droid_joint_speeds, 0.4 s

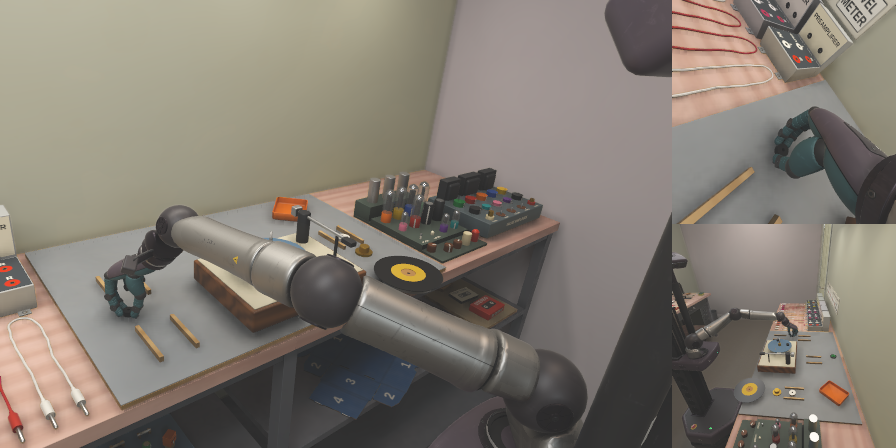R joints -44 70 -58 43 -110 -50 152, 736 349 28, 0 0 -100, 87 50 0, 14, tips 15 31 125, 24 58 125, 6 62 125, -10 43 56, -22 41 51. Torso joints 596. Base. Camera -126 645 637, 65 -64 -41, -66 -74 11

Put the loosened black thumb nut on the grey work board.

[-0.01, -0.01, -0.01, 0.01, 0.00, 0.00, 0.01, 0.62, 0.000, -0.032, 0.002, 0.000, 0.034, 0.001, 0.000, 0.032, -0.001, 0.001, -0.005, 0.009, -0.001, -0.002, 0.008, 0.000, 0.000, 0.000, 0.000]
